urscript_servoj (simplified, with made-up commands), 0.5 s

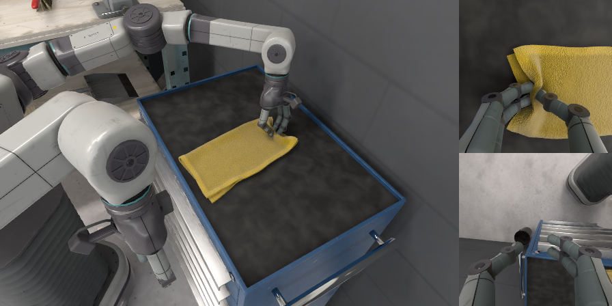R joints 133 25 -93 88 108 -102 -78, 639 -108 1132, 11 -8 -99, -76 64 -13, 38, tips 0 -28 145, 12 27 147, -12 27 147. L joints -59 136 66 46 -61 84 -129, 745 398 979, 10 -20 -98, -62 -78 9, 1, tips 0 7 142, 12 -11 145, -12 -11 145. Torso joints 166. Camera 789 -274 1605, -17 65 -74, 96 27 3
right: servoj([2.3141, 0.4421, -1.6153, 1.5277, 1.8911, -1.7851, -1.3533])
right: rq_move(178)
right: set_thumb([0.000, -0.028, 0.145])
right: set_index([0.012, 0.027, 0.147])
right: set_middle([-0.012, 0.027, 0.147])
left: servoj([-1.0272, 2.3728, 1.1433, 0.8101, -1.0707, 1.4695, -2.2459])
left: rq_move(252)
left: set_thumb([0.000, 0.007, 0.142])
left: set_index([0.012, -0.011, 0.145])
left: set_middle([-0.012, -0.011, 0.145])
set_torso([0.166])

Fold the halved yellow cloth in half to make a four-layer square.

left: servoj([-0.9228, 2.3613, 1.1330, 0.9056, -1.0695, 1.5224, -2.1565])
left: rq_move(255)
left: set_thumb([0.000, 0.005, 0.142])
left: set_index([0.012, -0.007, 0.144])
left: set_middle([-0.012, -0.008, 0.144])
